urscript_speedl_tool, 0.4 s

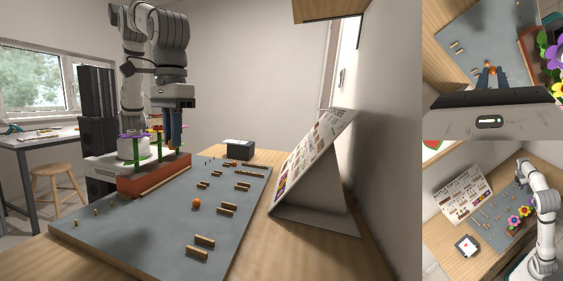R -85 92 426, 1 100 0, -67 1 75, 19. Camera 281, 0 21 98, 100 -2 0

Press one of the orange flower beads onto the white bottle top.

speedl(in_tool([0.045, 0.208, -0.073, 0.01, 0.00, 0.16]), a=5)
rq_move(233)
